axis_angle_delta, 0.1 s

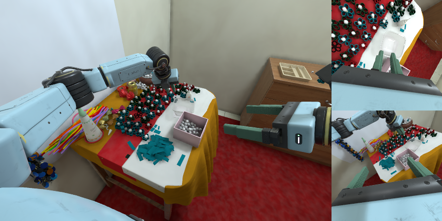R 381 -37 345, 29 82 -49, 91 -40 -13, 110. L 635 249 183, 42 -11 -90, 27 -93 24, 20. Camera 97 34 585, 67 30 -68, 41 -91 0

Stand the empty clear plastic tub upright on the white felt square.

done
